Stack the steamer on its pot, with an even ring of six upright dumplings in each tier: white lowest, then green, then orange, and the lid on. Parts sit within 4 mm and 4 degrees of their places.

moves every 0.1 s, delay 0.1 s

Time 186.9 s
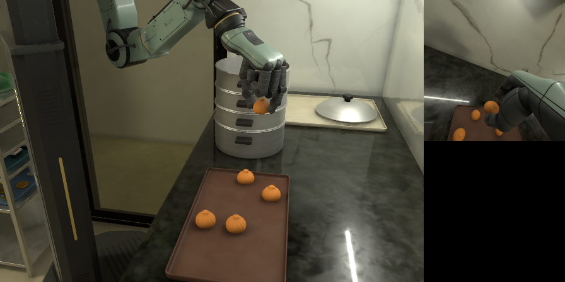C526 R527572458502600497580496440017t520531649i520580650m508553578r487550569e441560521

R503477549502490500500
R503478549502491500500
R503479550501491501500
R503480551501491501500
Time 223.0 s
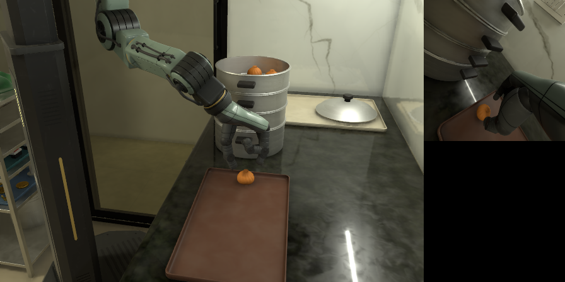C526 R521614459505600492596498528029t519523648i519590650m508552589r487549579e437547518

R500523499
R500523500
R500516500
R500508500
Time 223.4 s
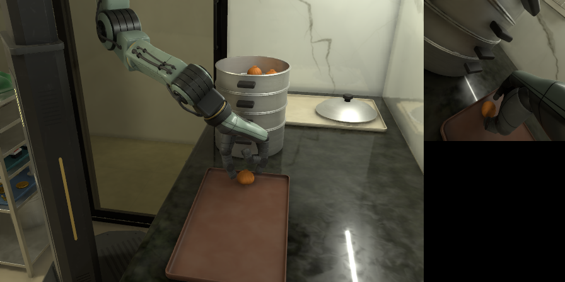C526 R521623459505600492596498528029t519523648i519590650m508552589r487549579e438547516

hold
hold
Rt500501500
Rt500504500i500496500
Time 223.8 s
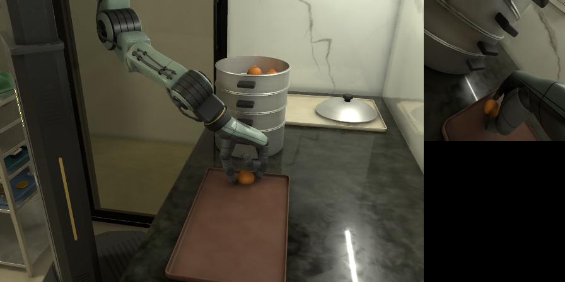C526 R521624459505600491596498528029t519523648i519590650m508552589r487549579e438547516

Rt500508500i500492500
Rt500510500i501490500
Rt500510500i501489500
Rt500499500i500499500
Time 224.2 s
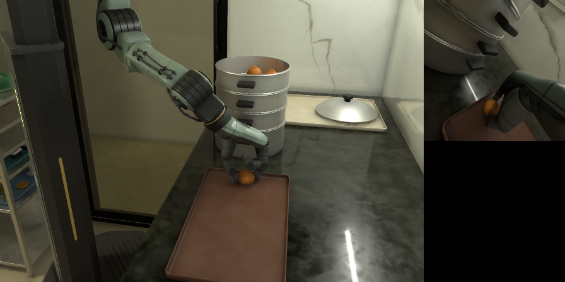C526 R521624459505600491596498528020t519529649i520584650m508552589r487549579e438547516

Rt500503499i500496499m500500498r500500498
Rt501504498m500500496r500500496
R499499500t501508499i501493499
R499493500m500500496r500500496
R500486500m500500496r500500497
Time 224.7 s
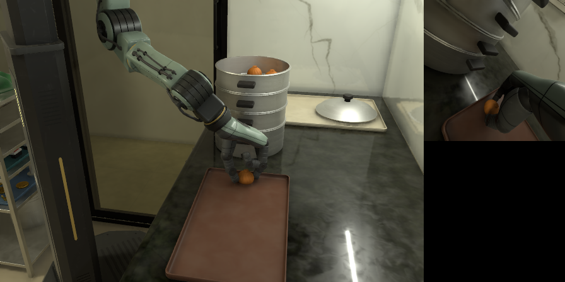C526 R520624459505600491596498528019t520530648i520583650m508552586r487549576e438547517

R501474500500499500500t500506499m500500496r500500497
R501464501500498500500m500500496r500501497
R502456501500497500500
R504452502500495500500m500501497r500501498
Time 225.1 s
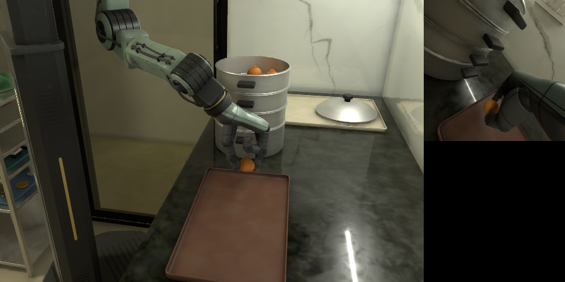C526 R521610459506599491595497530017t520531649i520582650m508552581r487549572e437547518

R507450503500494500500r500501498
R510450505501493501500
R513451509501493501500t501507499i501493499m500500499
R515452512501493500500
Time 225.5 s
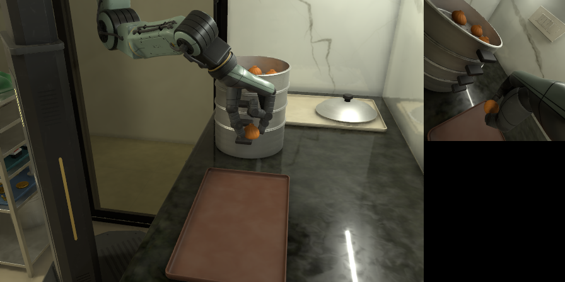C526 R524588461506599491592498539017t520531649i520582650m508553578r487550570e441546514

R516455517501492500500
R517457522501491500500
R516461529501491500500
R513467535501492501500
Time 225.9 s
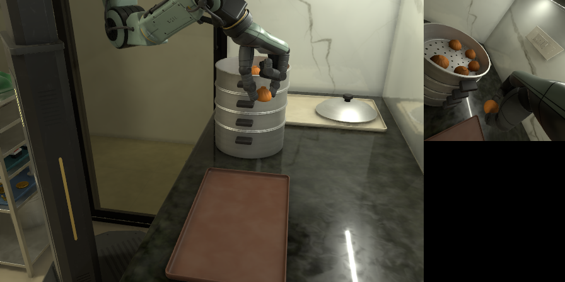C526 R531569470508599492587497550016t520532649i520581650m508553578r487550569e448544512

R507475542501492500500
R501482547501492500500
R493489549501492500500
R488495549501492500500
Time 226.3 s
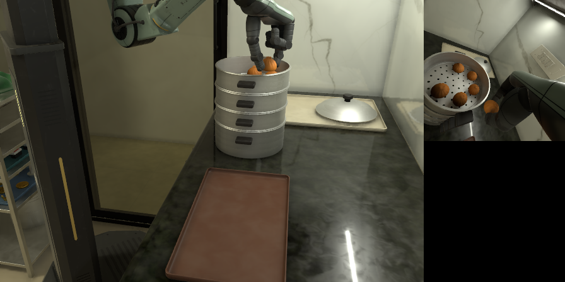C526 R533558489508599493580498560016t520532649i520581650m508553578r487550569e448545517

R483500548501492500500
R480503547501493500500
R476507546501493500500
R475509542501494500500
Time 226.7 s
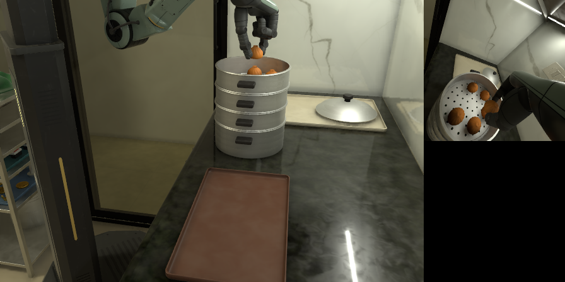C526 R525559510509599494573497568016t520532649i520581650m508553578r487550569e437548527

R477510534501495500500
R482510525501496501500
R490507513
R497503504
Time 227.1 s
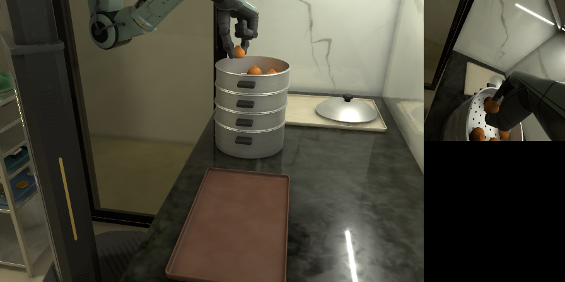C526 R516563524509599495568498573016t520532649i520581650m508553578r487550569e427550533

hold
hold
R500511500
R500522500
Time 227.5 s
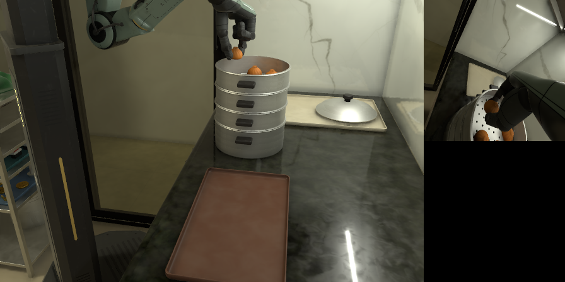C526 R516564524509599495568497573016t520532649i520581650m508553578r487550569e426550534

R500527500
R501526500
R501521500
R500514500
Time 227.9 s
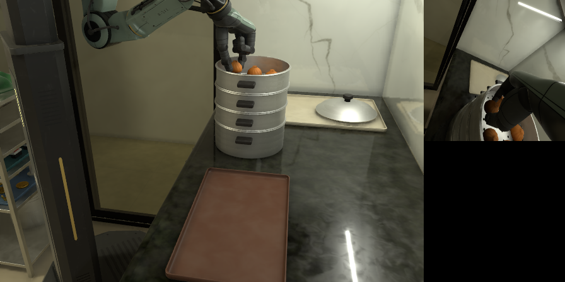C526 R516575524508600496568497573016t520532649i520581650m508553578r487550569e422550536

hold
R500501499
hold
R500500500
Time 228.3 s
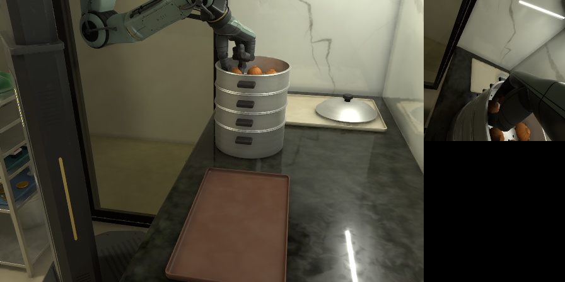C526 R516578524509600495568497573016t520532649i520581650m508553578r487550569e421550536

Rt500504499i500496499
Rt500501500i500499500
Rt500499500i500501500
hold
Rt500499500i500501500
Rt500499500i500501500
Rt501497500i500503500
Rt500493500i499507500m500499503r500499503
Rt500493500m500500507r500499506
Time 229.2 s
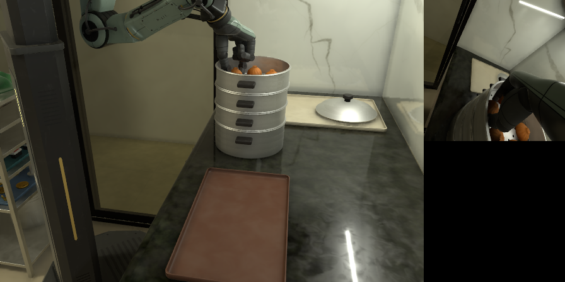C526 R516578524509600495568497573021t520529649i520585650m508553578r487550569e421550536

Rt499495500m500500507r500499507
Rm500500507r500499506
Rm499500505r500499504
R500499500m499500503r500499503
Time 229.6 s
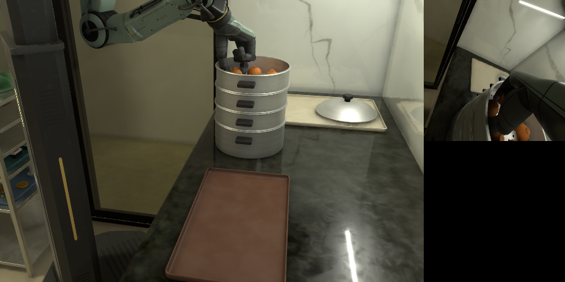C526 R516578524509600495568497573030t520523649i519590650m508552586r487549577e421550536

R500490500m500500502
R500479500
R500471500
R500469500
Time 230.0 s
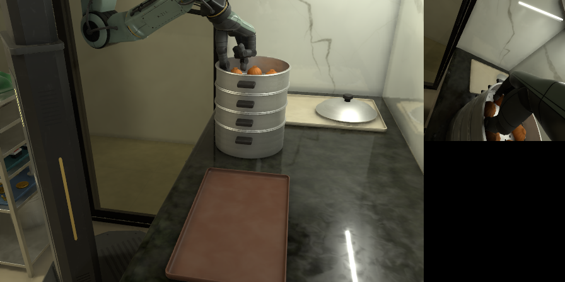C526 R516571524509599495568497573030t520522649i519590650m508552589r487548579e424550535

R500481500500500500500
R501494500
hold
hold
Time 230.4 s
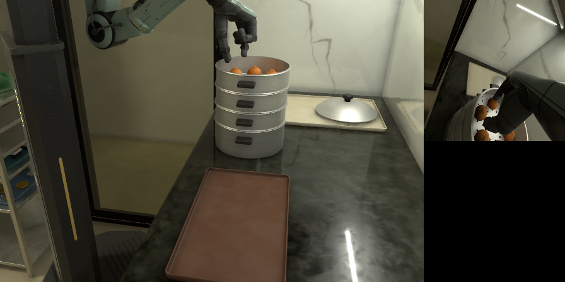C526 R516565524509599495568497573030t520522649i519590650m508552589r487548579e426550534

hold
Rt500496501i501505501m499500506
Rt500486501i501516501m498506526
Rt500474501i508527501m498532551
Rt500473499i507527498m499560552
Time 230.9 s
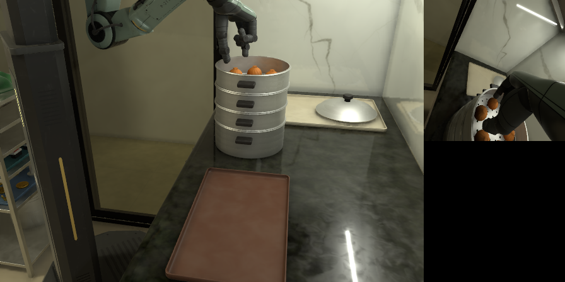C526 R516565524509599495568497573055t519509651i522608652m506558617r487548579e426550534

Rt500478497i505515498m502560533
Ri505507498m502545510
Rm502521500
Ri503504499
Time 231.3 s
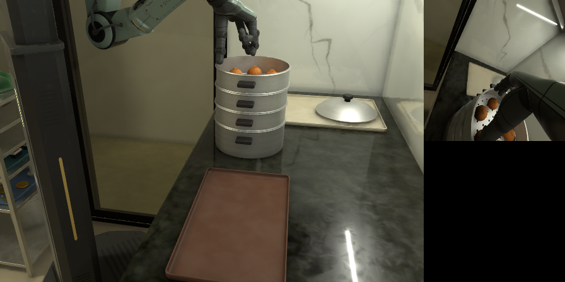C526 R516565524509599495568497573115t519488648i529622650m508623650r487548579e426550534

R501498501t500502501i501500500m500498500
R506491503500502500500t500505501i501496500m500492500
R515485507501504500500t500509501i500491500m500489500
R529487513502506500500t500511501i500490500m500489500
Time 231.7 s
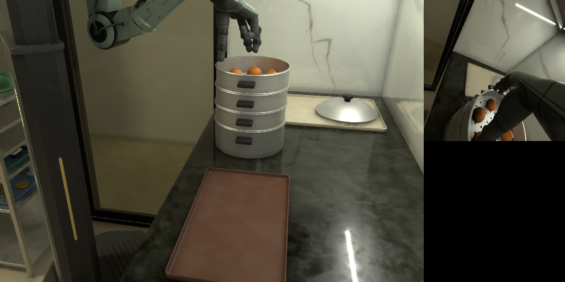C526 R519561525509599496570497571107t519491648i531618650m508617650r487548579e430549532

R541494519502508500500t500510500i500490499m500489500
R547500522503510499500t500506500i500490500m500489500
R548504523503511498500t500504499i500490500m500489500
R547507523504512498500t500503498i500490500m500489500
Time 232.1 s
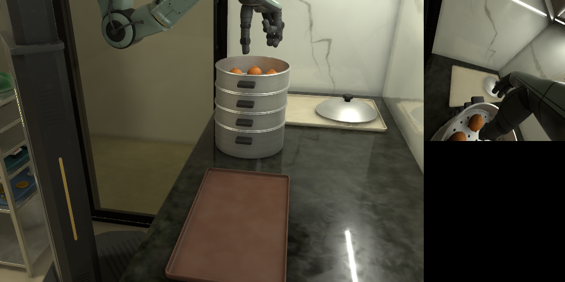C526 R539560535508600498580495560083t519502649i530605650m508603650r487548580e441548531

R546509522504513498500t500506499i500489500m500489500
R546511522504513498500t500509500i500489500m500489500
R547512522504513498500t500510500i500489500m500495500
R547513522504514498500t500511500i500495500m500495500
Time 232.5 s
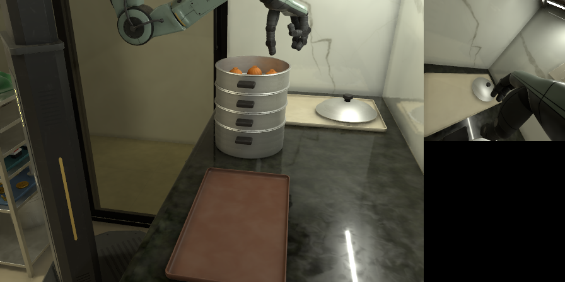C526 R560565545508600502590491543061t519511649i530591650m508591650r487548580e452546533

R547514522504514498500t500511500i500496500m500497500
R546515522504514498500t500499500i500499500m500499500
R545516521503514498500t500507499i500494499m500495499r500501499
R545517521503513498500t500501500i500499500m500499500r500501500
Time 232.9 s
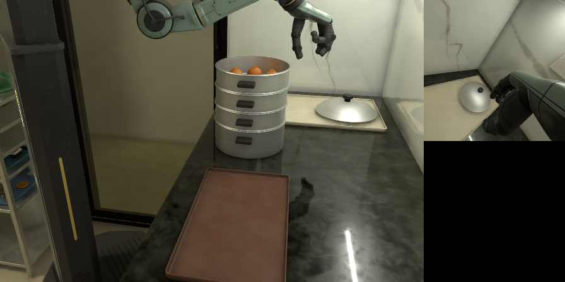C526 R580572555509599506597489522051t519518649i530587650m508588650r487548579e464541537

R545518521503513497500t500505500i500501500
R543519520503512497500t500504500i500501500m500499500r500500501
R540519520503511498500t500501500i500501500m500501500
R535518517503510498500t500502500
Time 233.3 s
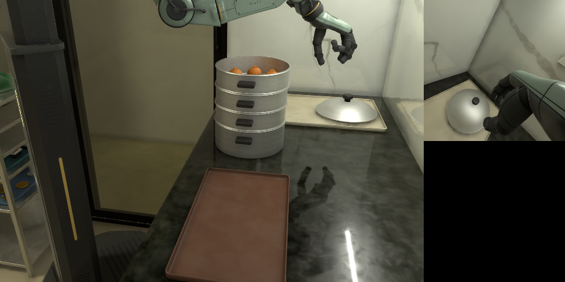C526 R600580565512599509599488504044t520523648i530587650m508586649r487549580e478534542

R531517514502508498500
R528516513501507498500
R523516511501506499500
R518519509501504499500
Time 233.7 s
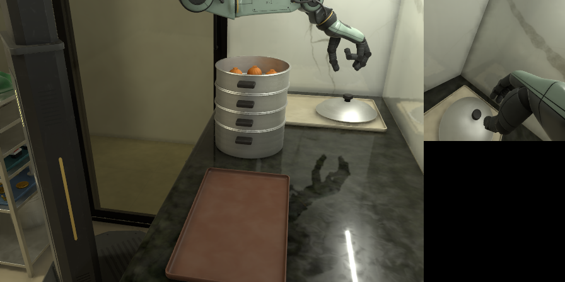C526 R612587571514599510599487493044t520524649i530587650m508588650r487549580e490524547

R514517506501503499500
R507509502501502499500
hold
hold
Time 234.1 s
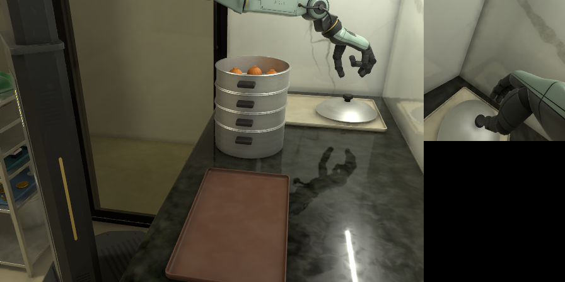C526 R616592572515598511599487490044t520524649i530587650m508588650r487549580e495519549

hold
R500502500
R500507500e499507500
R500515500e499516500
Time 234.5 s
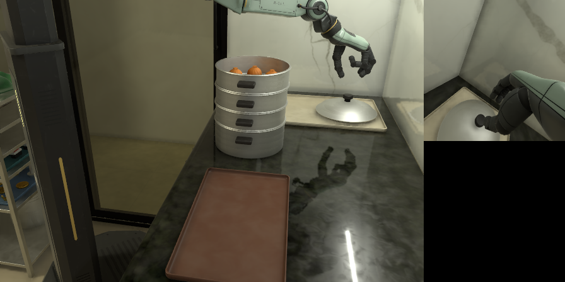C526 R616593572515598511598486490044t520524649i530587650m508588650r487549580e495520549

R500521500e500520500
R500522500e501520500
R500520500e500520500
R500515500e499520500
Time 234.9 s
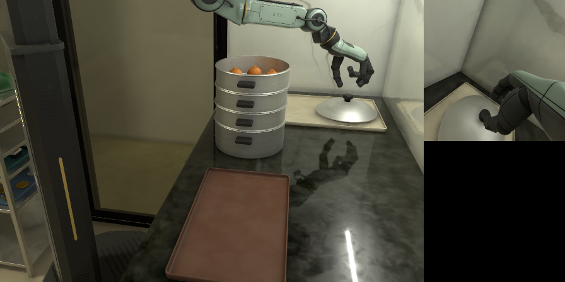C526 R616603572515598511598486490044t520524649i530587650m508588650r487549580e495529549

hold
hold
hold
hold
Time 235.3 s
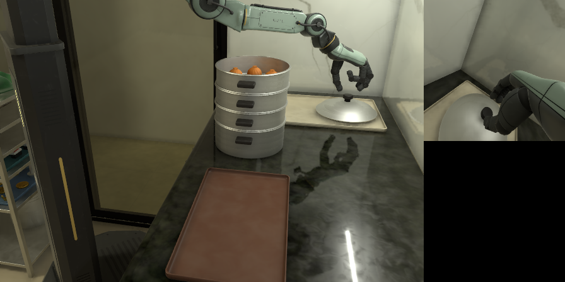C526 R616604572515598511598486490044t520524649i530587650m508588650r487549580e495532549

R500501500
R500502500
R500510500
R500518500
R500518500
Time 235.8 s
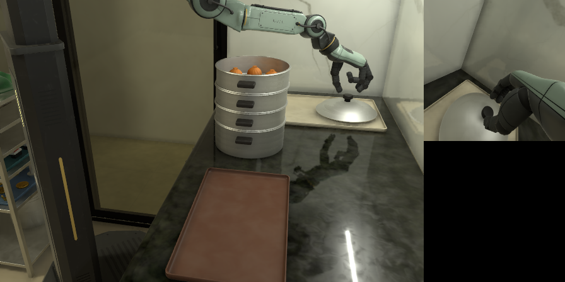C526 R616607572515598511598486490044t520524649i530587650m508588650r487549580e497529549

R500514500
R499507500
hold
hold
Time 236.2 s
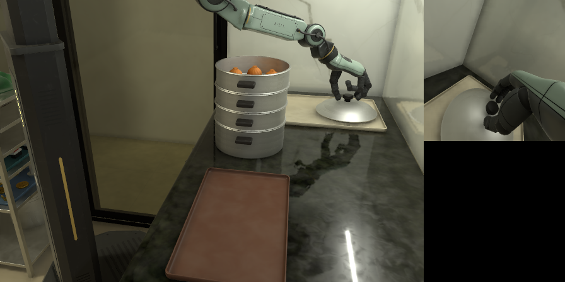C526 R616612572515598511598486490044t520524649i530587650m508588650r487549580e499527550

R500500500
hold
hold
Rt500501500i500499500m500499500
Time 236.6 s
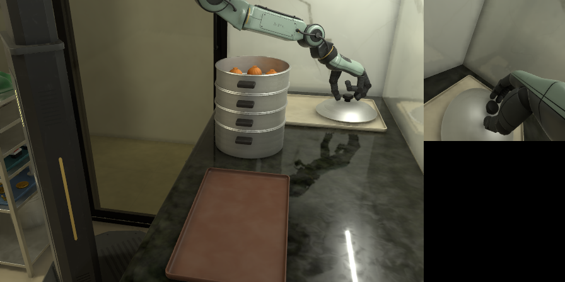C526 R616612572515598511598486490044t520524649i530587650m508588650r487549580e499527550

Rt500505500i500496500m500496500
hold
Ri500496500m500496500
Rt500504500i500496500m500496500
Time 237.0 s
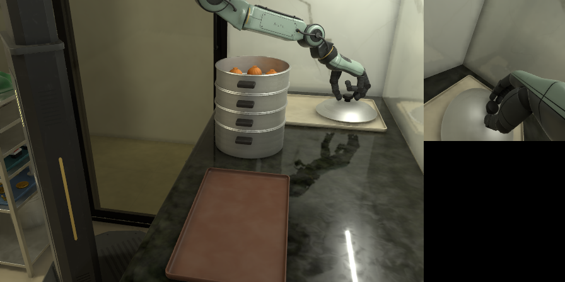C526 R616612572515598511598486490036t520529649i530583650m508584649r487549580e499527550

Ri500496500m500496500
Rt500504500i500496500m500496500
Rt500504500i500496500m500496500
Rt499499500i500499500m500496500
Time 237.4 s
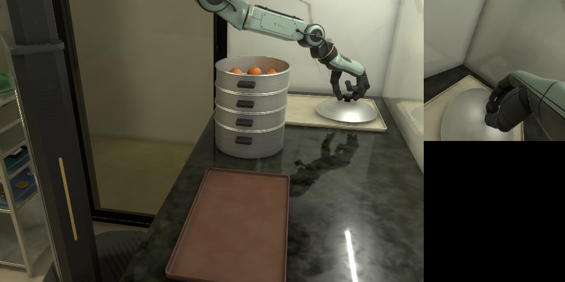C526 R616612572515598511598486490028t520532649i531579650m508579650r487549580e499527550

Ri500501500m500499500
Rt500508498i500496499m500498499r500500499
Rt501516496i499493498m500495497r500500496
R500499500t501512497i499494498m500496498
R500493500t501513497i499494498m499495498r500500496
R500486500t501513497i499493498m499494498r500500497
